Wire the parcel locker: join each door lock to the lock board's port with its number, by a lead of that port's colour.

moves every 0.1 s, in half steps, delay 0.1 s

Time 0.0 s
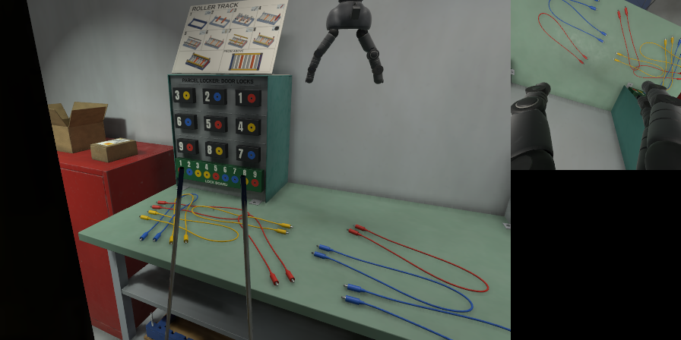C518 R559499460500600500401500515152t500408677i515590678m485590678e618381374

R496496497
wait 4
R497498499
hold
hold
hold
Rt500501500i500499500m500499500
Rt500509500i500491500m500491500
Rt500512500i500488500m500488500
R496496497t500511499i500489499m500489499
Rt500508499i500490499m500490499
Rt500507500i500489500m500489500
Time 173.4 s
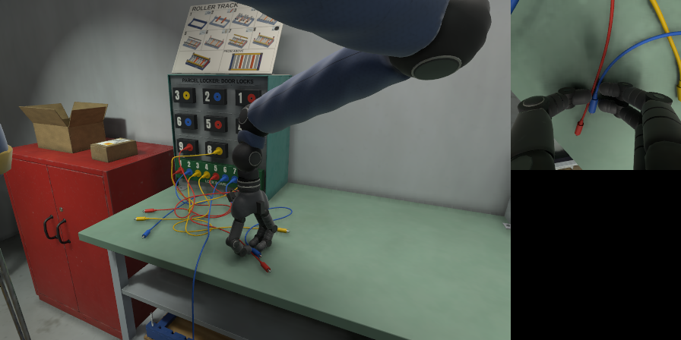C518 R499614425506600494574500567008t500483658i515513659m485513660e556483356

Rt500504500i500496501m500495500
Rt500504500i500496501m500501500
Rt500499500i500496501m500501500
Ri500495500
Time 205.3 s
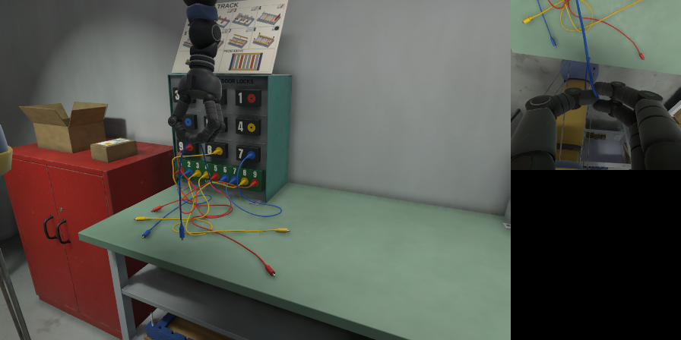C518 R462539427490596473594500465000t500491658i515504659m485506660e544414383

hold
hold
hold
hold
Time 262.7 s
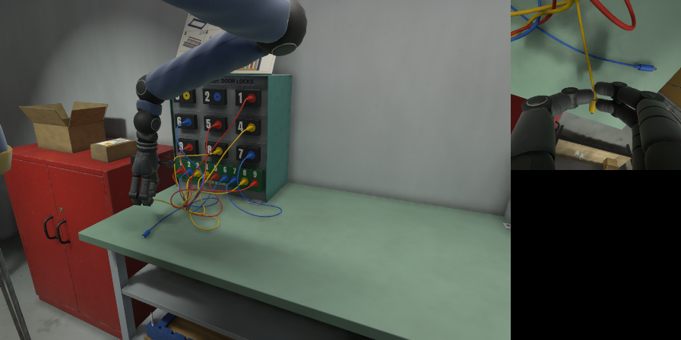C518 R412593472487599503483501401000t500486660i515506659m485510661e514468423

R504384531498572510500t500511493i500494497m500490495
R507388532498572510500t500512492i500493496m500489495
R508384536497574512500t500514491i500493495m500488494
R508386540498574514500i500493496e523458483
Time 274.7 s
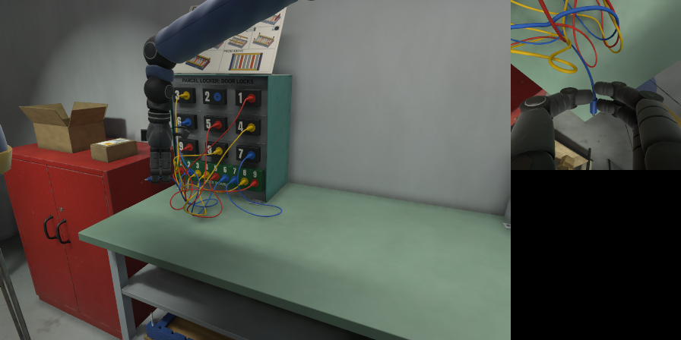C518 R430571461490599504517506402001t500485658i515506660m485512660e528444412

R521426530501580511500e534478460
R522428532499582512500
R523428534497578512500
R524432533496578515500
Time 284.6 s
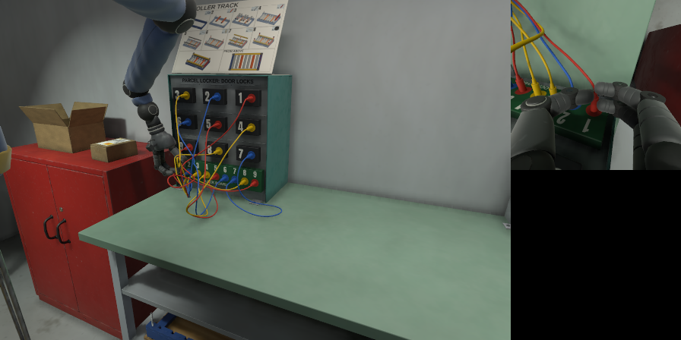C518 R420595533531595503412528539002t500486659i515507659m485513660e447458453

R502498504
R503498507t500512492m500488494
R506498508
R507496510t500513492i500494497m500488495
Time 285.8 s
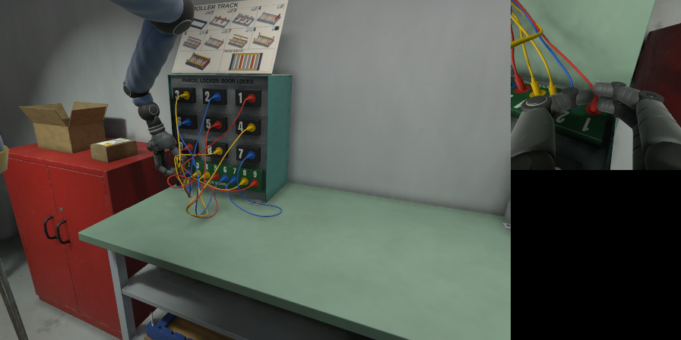C518 R420595534531595503412528540000t500486659i515505658m485512661e446459454

R500498500t500492500i500515502m500509499
Rt500491501i500516503m500510500
R496494497t500491502m500509501
R487482491t500496500i500504501m500504501
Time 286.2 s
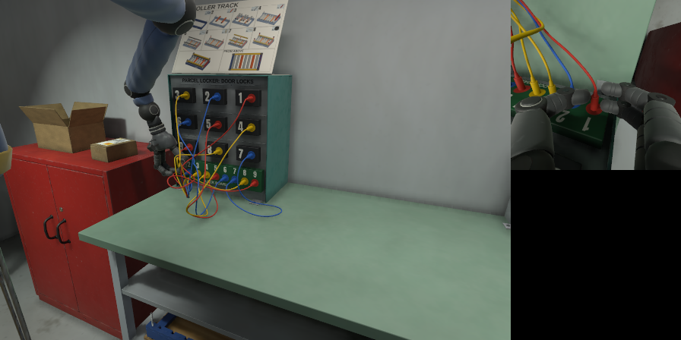C518 R421595534531595503412528540021t500477659i515521660m485521660e446459454

R475464485t500499499i500501500m500501500
R449446478t500501499
R427434468m500499500e474460506
R411426454e474452506
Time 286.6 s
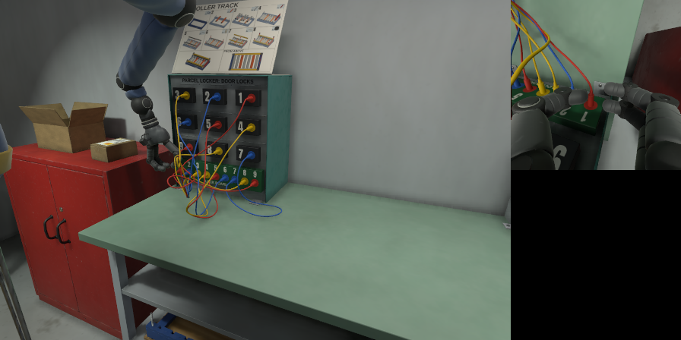C518 R411585530531595504412527540023t500477658i515522660m485522660e445451454

R412424440500500500500t500496500i500504500m500504500e483438501
R422424420500502504500t500491500i500509500m500509500e507438497
R440422407500502509500e540440490
R462426396501500515500e564420481
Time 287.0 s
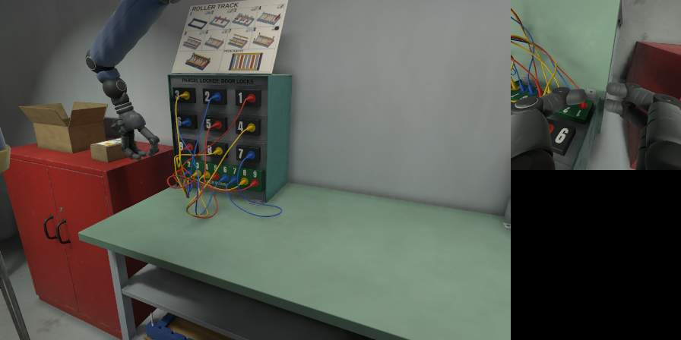C518 R395570514528596505412524540036t500470658i515528660m485528660e447437453

R481430390501500520500e582414472
R497432382501502521500e609436464
R507436379500502524500e632462455
R518444385500502524500e637476448
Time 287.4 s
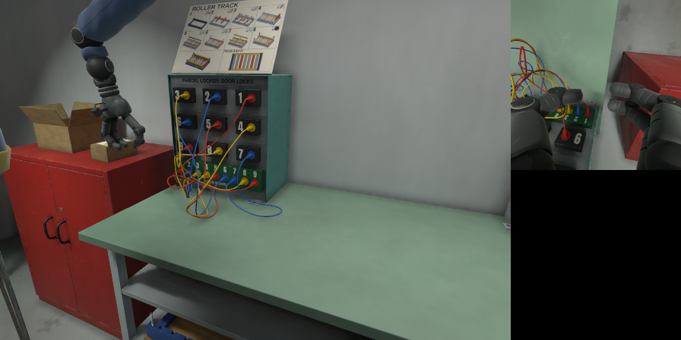C518 R392556490514599508409510541040t500468658i515531660m485530660e468422446

R524452391500502524500e628484443
R526462406501500520500
R524470424501500517500
R516482450499500512500
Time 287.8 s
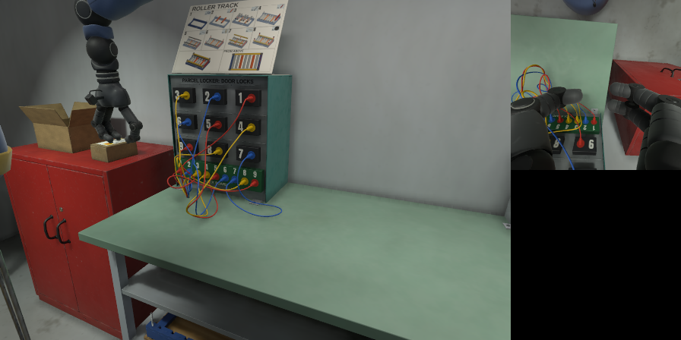C518 R398547471500599510409496541040t500468658i515531660m485530660e492419435

R509490472497500508500
R501496488
R498498496
hold
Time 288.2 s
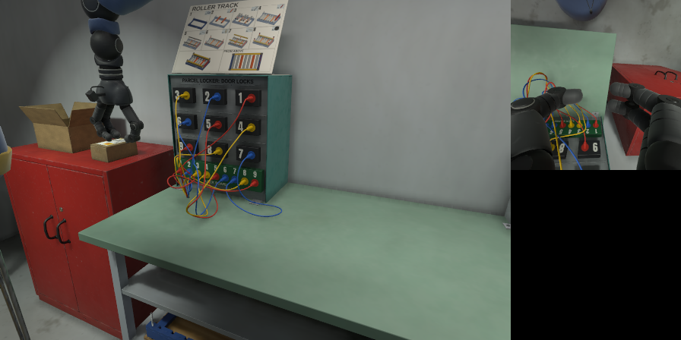C518 R399546467496599509409493541040t500468658i515531660m485530660e497420432

hold
hold
hold
hold
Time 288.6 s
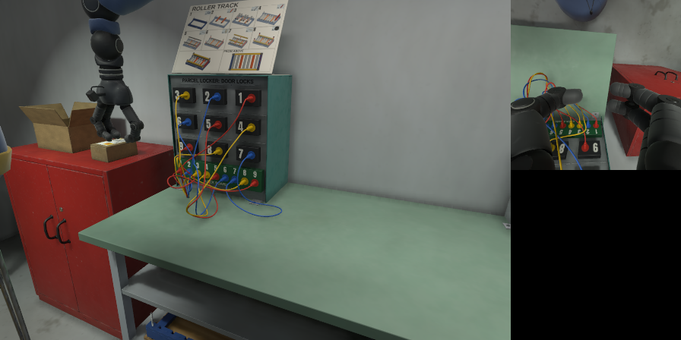C518 R399546467496600509409493541040t500468658i515531660m485530660e497420432

hold
hold
hold
hold
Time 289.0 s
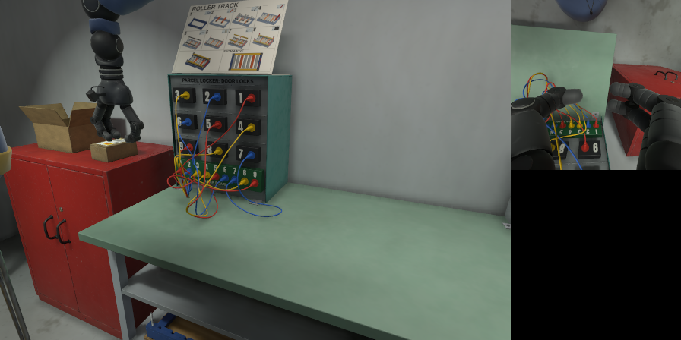C518 R399546467496600509409493541040t500468658i515531660m485530660e497420432

hold
hold
hold
hold
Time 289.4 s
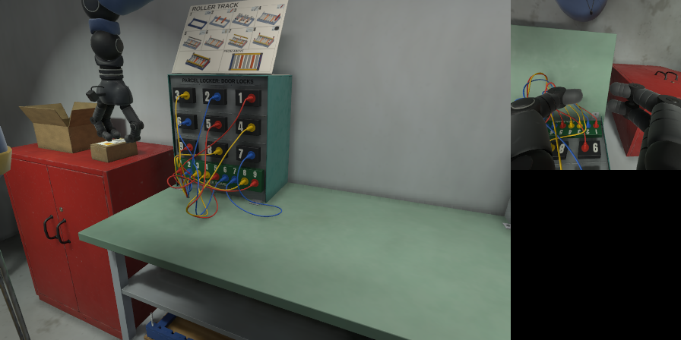C518 R399546467496600509409493541040t500468658i515531660m485530660e497420432

done
